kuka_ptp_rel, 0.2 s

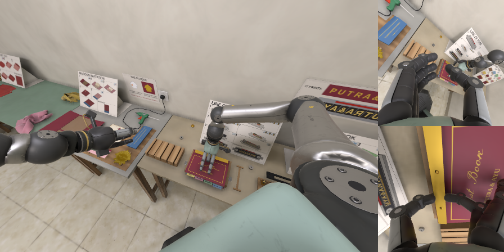R joints 71 60 -97 106 -70 -16 2, 443 -326 66, 1 0 -100, -68 74 -1, 15, tips 0 -20 130, 23 103 128, 0 14 130, -23 99 132. L joints 95 55 -95 128 -36 -11 -127, 525 23 361, 41 -68 -60, -41 -73 55, 16, tips 0 18 144, 23 -16 147, 0 -16 147, -23 -16 146. Torso joints 829. Base. Head -26 46. Camera 127 -36 756, 62 -30 -72, -44 -90 0

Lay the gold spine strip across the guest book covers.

R: PTP_REL {A1 -0.11, A2 -0.04, A3 -0.02, A4 0.23, A5 0.04, A6 -0.18, A7 0.24}
R: GRIP(0.0)
L: PTP_REL {A1 0.01, A2 0.03, A3 0.01, A4 0.05, A5 0.00, A6 -0.01, A7 0.01}
L: GRIP(16.5)
